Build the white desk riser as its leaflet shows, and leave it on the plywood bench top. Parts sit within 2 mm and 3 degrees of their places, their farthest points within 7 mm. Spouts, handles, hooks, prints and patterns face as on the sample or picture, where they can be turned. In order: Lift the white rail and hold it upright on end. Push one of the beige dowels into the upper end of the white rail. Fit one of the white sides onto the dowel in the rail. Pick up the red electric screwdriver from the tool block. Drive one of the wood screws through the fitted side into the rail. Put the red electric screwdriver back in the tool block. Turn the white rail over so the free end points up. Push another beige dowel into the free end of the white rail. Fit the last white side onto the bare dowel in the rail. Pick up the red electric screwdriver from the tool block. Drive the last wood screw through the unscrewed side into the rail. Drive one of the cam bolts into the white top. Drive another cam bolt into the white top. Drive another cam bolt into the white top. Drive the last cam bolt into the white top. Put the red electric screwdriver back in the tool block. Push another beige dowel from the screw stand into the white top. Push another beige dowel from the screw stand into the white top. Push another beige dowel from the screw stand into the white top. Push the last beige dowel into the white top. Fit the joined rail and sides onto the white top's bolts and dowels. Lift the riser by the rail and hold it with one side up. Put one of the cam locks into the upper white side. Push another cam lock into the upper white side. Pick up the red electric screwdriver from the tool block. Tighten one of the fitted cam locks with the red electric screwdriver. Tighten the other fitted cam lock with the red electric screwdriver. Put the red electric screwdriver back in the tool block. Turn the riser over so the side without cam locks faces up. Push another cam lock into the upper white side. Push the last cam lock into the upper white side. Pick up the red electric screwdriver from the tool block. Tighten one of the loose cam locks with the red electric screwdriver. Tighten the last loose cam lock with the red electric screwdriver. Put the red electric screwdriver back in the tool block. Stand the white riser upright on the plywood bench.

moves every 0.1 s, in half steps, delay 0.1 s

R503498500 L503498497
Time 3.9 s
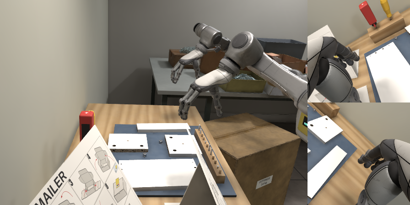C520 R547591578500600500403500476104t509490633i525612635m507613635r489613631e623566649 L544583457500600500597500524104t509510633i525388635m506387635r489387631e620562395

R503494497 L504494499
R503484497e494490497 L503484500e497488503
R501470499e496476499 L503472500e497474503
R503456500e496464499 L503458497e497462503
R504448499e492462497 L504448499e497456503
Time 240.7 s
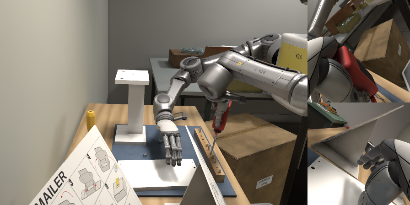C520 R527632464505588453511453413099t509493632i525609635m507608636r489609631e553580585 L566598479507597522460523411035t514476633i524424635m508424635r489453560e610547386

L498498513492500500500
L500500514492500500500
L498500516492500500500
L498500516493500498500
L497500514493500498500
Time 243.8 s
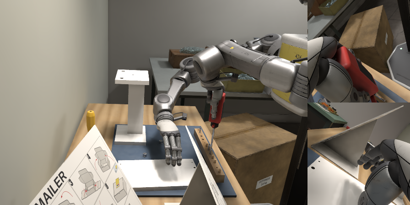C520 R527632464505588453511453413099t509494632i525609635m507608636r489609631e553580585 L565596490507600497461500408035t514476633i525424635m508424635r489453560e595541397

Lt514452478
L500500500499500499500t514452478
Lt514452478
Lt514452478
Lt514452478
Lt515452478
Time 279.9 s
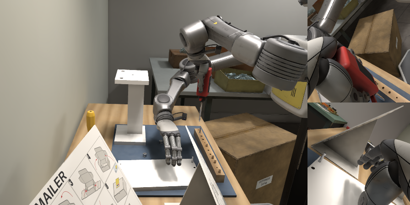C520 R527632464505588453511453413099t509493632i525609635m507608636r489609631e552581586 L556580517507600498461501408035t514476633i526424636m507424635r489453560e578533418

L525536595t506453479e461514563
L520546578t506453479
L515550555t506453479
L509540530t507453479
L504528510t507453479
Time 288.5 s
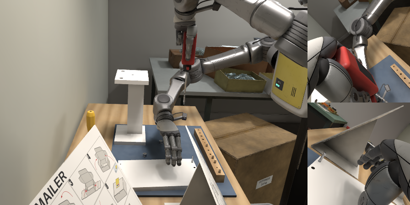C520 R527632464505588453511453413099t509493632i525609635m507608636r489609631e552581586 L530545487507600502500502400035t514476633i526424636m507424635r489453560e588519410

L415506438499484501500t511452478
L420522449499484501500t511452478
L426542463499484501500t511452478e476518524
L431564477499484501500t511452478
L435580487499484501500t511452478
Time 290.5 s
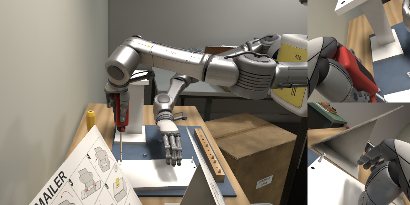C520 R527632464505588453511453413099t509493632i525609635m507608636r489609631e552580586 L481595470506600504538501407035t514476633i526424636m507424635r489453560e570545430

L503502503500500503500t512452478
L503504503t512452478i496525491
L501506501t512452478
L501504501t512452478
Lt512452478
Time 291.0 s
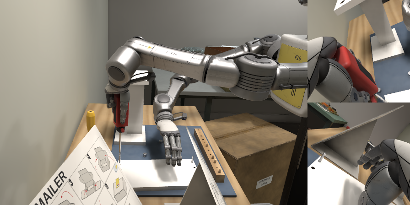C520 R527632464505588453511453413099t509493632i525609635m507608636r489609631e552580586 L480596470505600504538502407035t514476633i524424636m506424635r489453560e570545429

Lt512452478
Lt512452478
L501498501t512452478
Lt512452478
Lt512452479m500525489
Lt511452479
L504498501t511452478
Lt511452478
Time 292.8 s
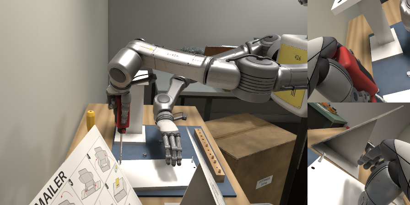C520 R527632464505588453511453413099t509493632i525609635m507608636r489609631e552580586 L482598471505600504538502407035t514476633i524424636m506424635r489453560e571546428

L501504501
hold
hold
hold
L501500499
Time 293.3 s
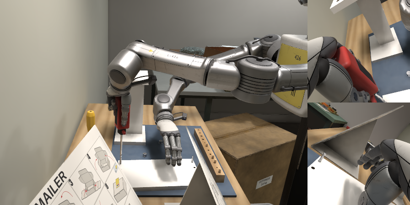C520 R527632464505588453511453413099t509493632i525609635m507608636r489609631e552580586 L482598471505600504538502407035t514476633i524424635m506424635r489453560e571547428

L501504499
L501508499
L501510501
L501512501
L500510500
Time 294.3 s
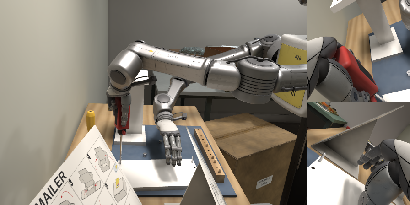C520 R527632464505588453511453413099t509493632i525609635m507608636r489609631e552580586 L481599471505600504538502407035t514476633i524424635m506424635r489453560e571547428

Lt509453479i499525492
hold
hold
L503502500
L503504500
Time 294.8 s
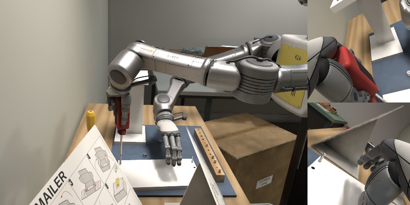C520 R527632464505588453511453413099t509493632i525609635m507608636r489609631e552580586 L481599471505600504538502407035t514476633i526424636m506424635r489453560e571547428

L501508501
L501510501
L501512501
hold
L503514500
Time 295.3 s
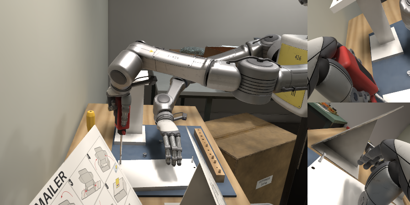C520 R527632464505588453512453413099t509493632i525609635m507608636r489609631e553581586 L481599471504600504538502408035t514476633i526424635m506424635r489453560e571547428

hold
L501516499
hold
L501516501
L501518501
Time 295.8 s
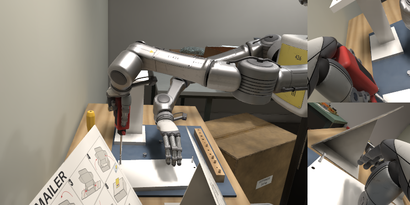C520 R527632464505588453512453413099t509493632i525609635m507608636r489609631e553581586 L481599471504600504538502408035t514476633i526424635m506424635r489453560e571547428

hold
L501518499
hold
L503518500
L503520500
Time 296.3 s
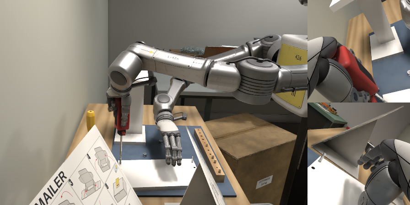C520 R527632464505588453512453413099t509493632i525609635m507608636r489609631e553581585 L481599471504600504538502408035t514476633i526424635m506424635r489453560e571548428

hold
L501520499t508453479
Lt506453479i497525491
L503522500t506453479
Lt506453479
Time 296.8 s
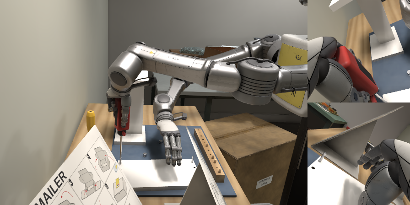C520 R527632464505588453512453413099t509493632i525609635m507608636r489609631e553581585 L481600471504600504538502408035t514476633i525424635m506425635r489453560e571548428

L501522499t506453480
Lt506453480
L500522500t506453480
L501524499t506453480
L503526500t506453480
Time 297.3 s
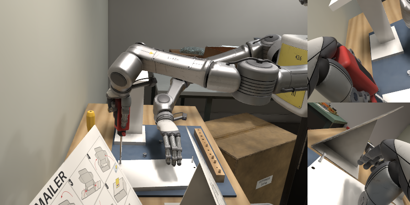C520 R527632464505588453512453413099t509493632i525609635m507608636r489609631e553581585 L481600471505600504539502408035t514476633i525424635m506425635r489453560e571548428

L501528499t506453480
L501530499t506453480
L501532499t506453480
Lt506453480
Lt506453480
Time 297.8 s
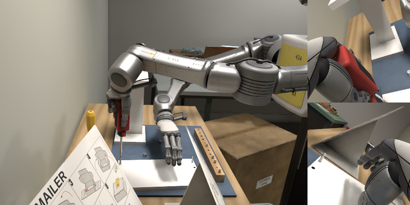C520 R527632464505588453512452413099t509493632i525609635m507608636r489609631e553581585 L481601471504600504539502408035t514476633i525424635m506425635r489453560e571548428

L501530499t506453480
Lt506453480
Lt506453480
Lt506453480
Lt506453480
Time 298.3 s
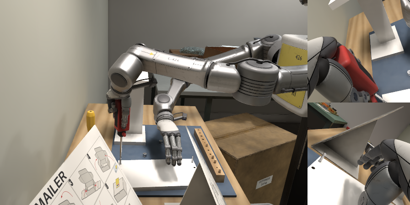C520 R527632464505588453512452413099t509493632i525609635m507608636r489609631e553581585 L481601471505600504540502408035t514476633i524423635m506425635r489453560e571549428

Lt506453480
Lt506453480
Lt506453480
R501518501 L501524499t506453480
R503512500496500499500 L501518499t506453480
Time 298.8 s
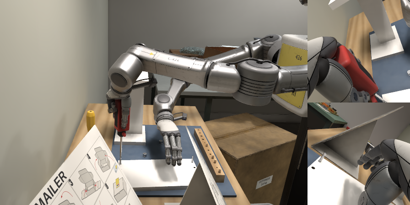C520 R527632464505588453512452413099t509493632i525609635m507608636r489609631e553581585 L481601471505600504540502408035t514476633i524423635m506425635r489453560e571549428

R503500500 L501504499t506453480e496496507
R501488501497500500500e504514504 L501488499t506453480e496488507
R500472503e494486506 L500472500500498500500t506453480e497484506
R504460501500500500500t500501501e491470505 L497462500501492501500t506453480e497484503
R507460502t501509504e492472500 L490462498501482501500t506453480e497484506
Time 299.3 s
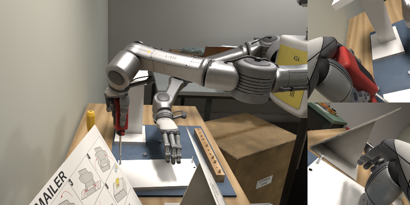C520 R526628464505588453512453413104t508483630i525609635m507608636r489609631e551577587 L480597470506600504541501409035t514476633i525424635m506424635r489453560e571545427

R507474502t501510504e499488501 L482474495501472501500t506453480e496490507
R503488503 L473486495500466500500t506453480e497494511
L470492495500464500500t506453480e497492511
L470492495500462500500t506453480
Rt500501500 L472490494501462501500t506453480
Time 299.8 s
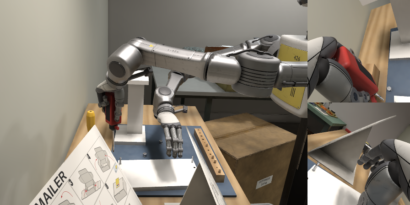C520 R527625464505588453512453413099t509493634i525609635m507608636r489609631e550574587 L473594468505600506566502425035t514476633i525424635m506424635r489453560e571542427

L473490495501462501500t506453480
L473492495500462503500t506453480
L472490497500462503500t506453480
L470490495501462501500t506453480
L470490495500462500500t506453480
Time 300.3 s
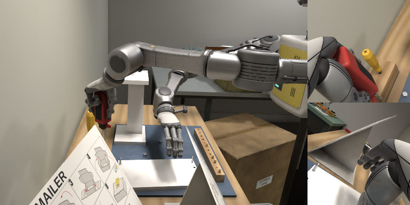C520 R527624464505588453512453413098t509494634i525609635m507608636r489609631e550574587 L464592467502600509587503451035t514476633i525424635m506424635r489453560e571539429

L470492495499462501500t506453480
L470490495499462501500t507453480e485488539
L472488497501462501500t507453480
L475488497501464501500t507453480
L476490495499466501500t507453480
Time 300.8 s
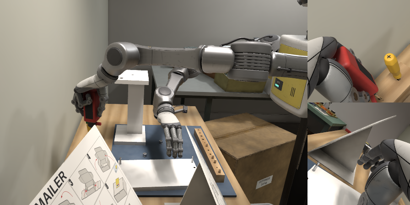C520 R527624464505588453512453413098t509494634i525609635m507608636r489609631e550574587 L456590465499600510598503483035t514476633i525424635m506424635r489453560e568536436

L483494497499476501500t507453480
L490494498499484501500t507453480
Lt507453480
Lt507453480
Lt507453480
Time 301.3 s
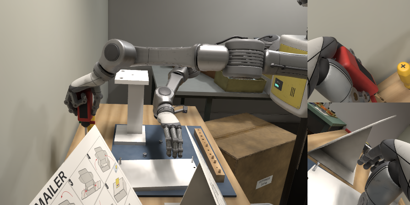C520 R527624464505588453512453413098t509494634i525609635m507608636r489609631e550574587 L452590464498600509600503496035t514476633i525424635m506424635r489453560e567536440

Lt507453480
Lt507453480
L506496503500498500500t507453480
L506500503t507453480e494500514
L507504502t507453480e491506511
L508512500497500500500t507453480e496510510
L508522500t507453480
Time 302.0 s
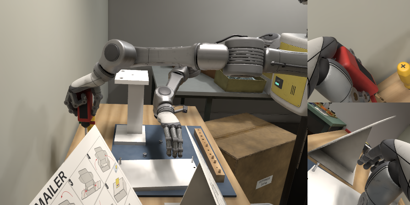C520 R527624464505588453512453413098t509494634i525609635m507608636r489609631e551574587 L452591464498600509600503496035t514476633i525424635m506424635r489453560e567536439

L507520502497500500500t507453480
L507518502t508453480
L507520502t508453480
L506530503t508453480
R501498501 L506540503t508453480
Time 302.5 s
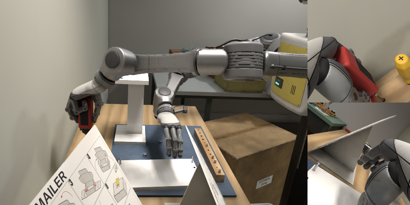C520 R527625464505588453512453413098t509494634i525609635m507608636r489609631e551574587 L453597464498600507600502496035t514476633i525424635m506424635r489453560e566538439

L504548501t508453480
L506544500t508453480
L506538500t508453480
L506524503t508453479
L506512503t508453479
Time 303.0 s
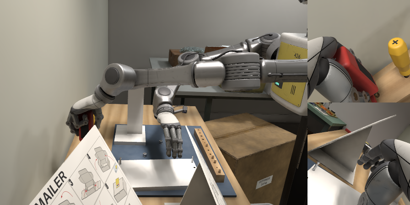C520 R527625464505588453512453413098t509494634i525609635m507608636r489609631e551574587 L453610464498600507600502496035t514476633i525424635m506424635r489453560e566546440

L506504503t508453480
Lt508453480
Lt508453479
Lt508453479
Lt508453479
Lt504474493i499513497m500513495
Lt500500501i500501500m500501500
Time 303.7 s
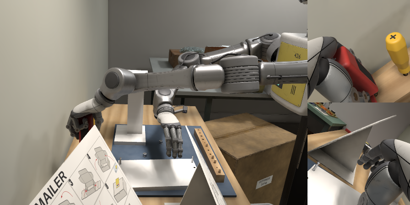C520 R527625464505588453512453413098t509494634i525609635m507608636r489609631e551574587 L453611464498600507600502496035t514476633i525424635m506424635r489453560e566547441

Lt500501500i500499500m500499500
L506498503500498500500
Lt500499499i500499500
L504496501t500500499m500499500
L506490500t499504500i500495500m500496500
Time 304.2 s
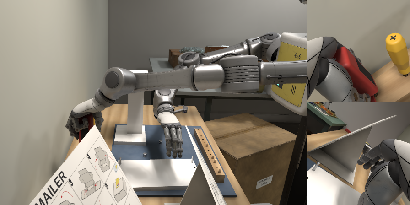C520 R527625464505588453512453413098t509494634i525609635m507608636r489609631e551574587 L453611464498600507600502497041t514479633i526422636m507422636r489453560e566547441

L507480502t499507500i500492500m500491499r500502505
L507462502t499508500i500490500m500490499r500501505
L506440503t499507500i500490500m500491500r500501506e497470511
L506422503i500494500m500496500r500501506
L504414501i500499500
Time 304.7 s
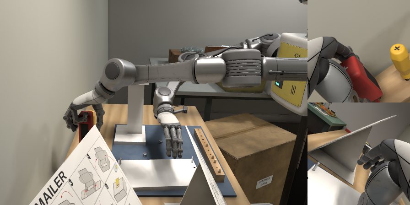C520 R527625464505588453512453413098t509494634i525609635m507608636r489609631e551574587 L453600464498600507600502497063t512488633i526408636m507410635r489455568e566540440

L504424501r501501504
L504442501
L504464501t500499500i500501500
L504484501
L506494503
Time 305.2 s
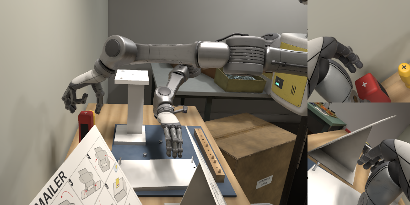C520 R527625464505588453512453413098t509494634i525609635m507608636r489609631e551574587 L453588464498600507600502497062t512489633i526410636m507410635r490456571e567534440

hold
hold
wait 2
L507496502
L508496500
hold
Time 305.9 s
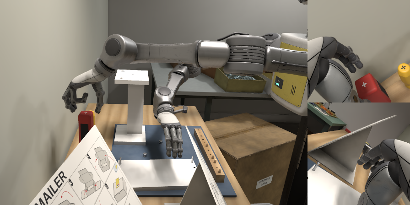C520 R527625464505588453512453413098t509494634i525609635m507608636r489609631e551574587 L453587464498600507600502497062t512488633i526410636m507410635r490456571e567534440

hold
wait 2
Lt500502501i499497501m500505499
Lt498509501i496489501m499523489
Lt497516501i493483500m499536469
Lt497518499i493483498m500534455
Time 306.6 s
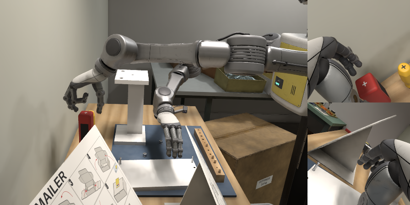C520 R527625464505588453512453413098t509494634i525609635m507608636r489609631e551574587 L453587464498600507600502497065t511498635i521398637m505435621r490456571e567533439

Lt498512498i495490497m501517462
Lm501506478
Lm500501491
hold
R504498504 L504496501t501496501i500499500
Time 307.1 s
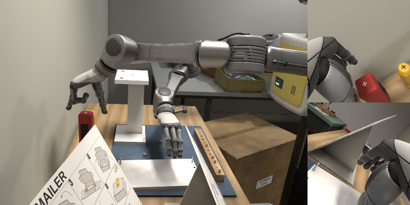C520 R527625464505588453512453413098t509494634i525609635m507608636r489609631e551574587 L453587464498600507600502497071t509510633i517392636m506453581r490456571e567533439

R513498510 L506484503t501493501i499502500
R525498520 L510468504t502490501i500506500
R546498539 L527456510496494499500t502490500i500509500e507466496
R564498555 L548456521493486498500t502491500i500509500
R575496566 L576466533490476496500t502491500i500510500
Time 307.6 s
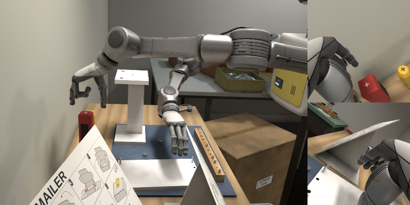C520 R535625471504588453512453413098t509494634i525609635m507608636r489609631e551573597 L457580466498600505600502502053t511496634i516402636m506453580r490456571e570526436

R578498572 L597484537489470494500t502490500i500510500
R571500576 L605496540485468493500t502490500i500509500
R555500580 L605500540485468493500t502491500i500509500e516450502
R531500590 L605502543485466493500t502491500i500510500
R509500599 L605500543486466491500t501492500i500511499
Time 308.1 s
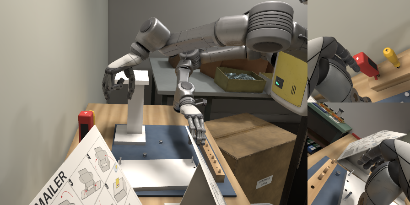C520 R550625489504588453512453413098t509494634i525609635m507608636r489609631e555571615 L481579474502600494596500527033t513483634i516416636m506453580r490456571e576514430

R495500605 L607500544485466490500t501493500i500511499
R490500604 L607500542485468490500t501492500i500511500e496466540
R484500602 L605504540483468491500t502491500i500504500e495470544
R477500597 L603510537486472491500t502492500i500504500e493476545
R457500585500500500500 L596530536490480493500t501496500i500503500
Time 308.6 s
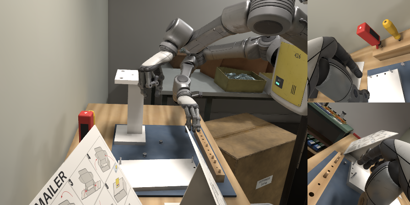C520 R547625518504588453512453413098t509494634i525609635m507608636r489609631e568571641 L510580485511598482583501555012t515469634i517429635m506453580r490456571e577503438

R439500572 L590548533494488494500t500501500i500501500
R423500558 L584564530t501491497i501510497m500500499r500500499
R411500549 L582574527t500499500i500502500m501500500r499500500
R410498545 L580578526500498497500t500496499i500504499e478530521
R419498539 L580576528t500489497i501511497m500500497r500500498
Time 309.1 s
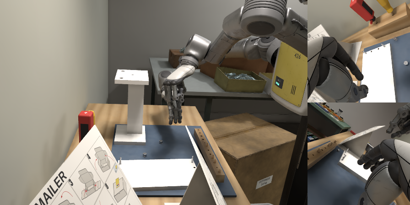C520 R527625534505588452512452413098t509494634i525609635m507608636r489609631e570570644 L532596492514597481580501560005t516465633i517435635m507453580r489456571e574507442

R440498530 L580574528t500501501i500498501m499500500r501500500
R463498519 L580574528t499505502i499494502r500500501
R483498508 L580574526m500500502
L580572526
L577570526e475554543
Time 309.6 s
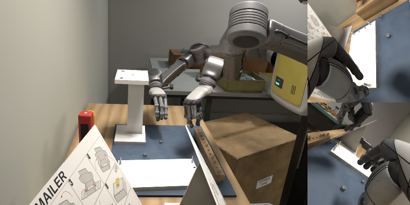C520 R518625539505588452512452413098t509494634i525609635m507608636r489609631e568570642 L552615500514597480580501560006t516466634i517434636m507453580r489456572e567518451

L570564524e479550548
L555550517
L535532511
L518514505
L508504500
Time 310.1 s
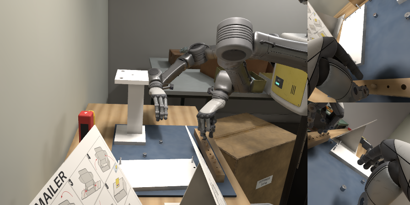C520 R518625539505588453512452413098t509494634i525609635m507608636r489609631e568570642 L564627504514597481580500560007t516466635i517434636m507453580r489456572e563527459

hold
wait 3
L500498497
L499498496
hold
hold
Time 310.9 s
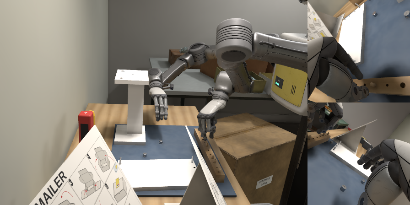C520 R518625539505588453512452413098t509494634i525609635m507608636r489609631e568570642 L564627504515597481580500560007t516466635i517434636m507453580r489456572e564527458

L501500499
hold
L501504499
L503512500
L503522500
L503528500
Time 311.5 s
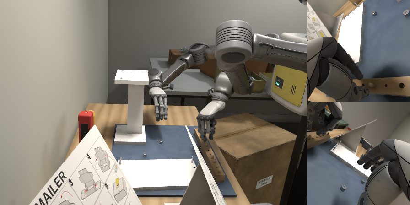C520 R518625539505588453512452413098t509494634i525609635m507608636r489609631e568570642 L564630504515597481580500560007t516466635i517434636m507453580r489456572e563530459

L503526500
L504520499
L504512499
L501504499
hold
